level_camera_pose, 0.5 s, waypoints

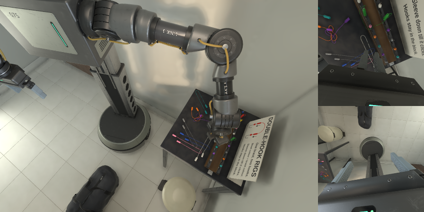R -532 501 355, 0 100 0, -97 0 25, 110. L 268 784 252, 17 98 5, 32 0 -95, 18. Base. Camera 1689, -2 87 49, 100 3 0
R367625339500600500403500525110 L567696313517598505532500405018 B500500500

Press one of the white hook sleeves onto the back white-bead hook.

L551700299480596481567500426018
